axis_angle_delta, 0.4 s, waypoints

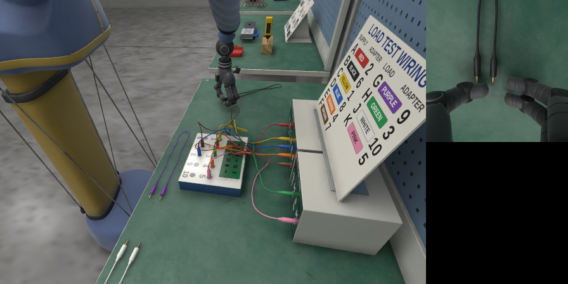R 646 99 816, -1 0 -100, 54 -84 0, 26, tips 0 -25 159, 15 24 160, -15 23 161. Base. Camera 640 -906 1416, -5 76 -65, 100 2 -5

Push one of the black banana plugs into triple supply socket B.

position: 1.5 1.0 -1.0; rotation: 0.28 -0.96 -0.03 1.1; gripper: 2.6; thumb: 0.0 0.0 0.0; index: 0.0 0.0 0.0; middle: 0.0 0.0 0.0
base: 0.0 0.0 0.0
